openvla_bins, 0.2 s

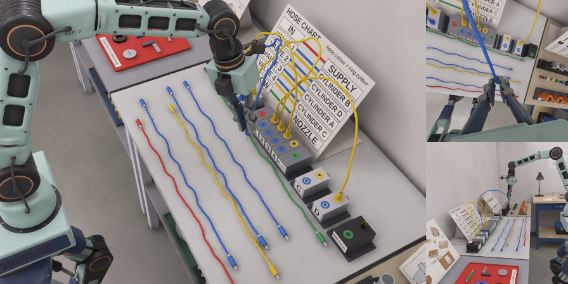R 79 -43 1112, 24 68 69, 81 25 -53, 12. Base. Camera 1121, 0 -65 -76

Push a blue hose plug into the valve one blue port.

125 99 135 150 146 130 0 128 128 128
